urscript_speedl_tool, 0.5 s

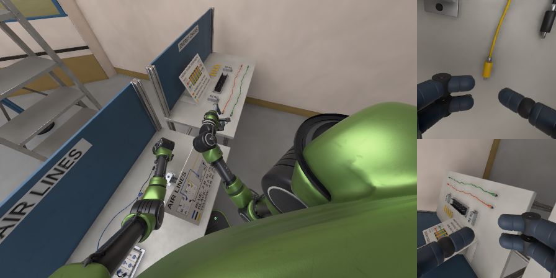R 66 549 499, 42 57 70, 17 71 -68, 24, tips 0 -21 129, 12 20 130, -12 20 131. L -297 878 419, 2 100 7, -97 0 26, 24, tips 0 21 129, 12 -20 130, -12 -20 130. Base. Camera 949, 0 84 55, 100 0 0

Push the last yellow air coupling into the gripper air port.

speedl(in_tool([0.000, 0.000, 0.000, 0.00, 0.00, 0.00]), a=5) # right
rq_move(206) # right
set_thumb([0.000, 0.000, 0.000]) # right
set_index([0.000, 0.000, 0.000]) # right
set_middle([0.000, 0.000, 0.000]) # right
speedl(in_tool([0.012, 0.002, 0.113, -0.01, -0.01, -0.05]), a=5) # left
rq_move(206) # left
set_thumb([0.000, 0.000, 0.000]) # left
set_index([0.000, 0.000, 0.000]) # left
set_middle([0.000, 0.000, 0.000]) # left
set_base([0.000, 0.000, 0.000])
